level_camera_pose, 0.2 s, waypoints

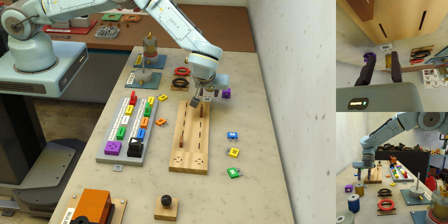R 117 575 857, 7 90 42, -99 1 15, 38. Camera 620, 0 61 79, 100 0 0
R529644464507590542401501515038

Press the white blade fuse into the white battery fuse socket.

R529646465
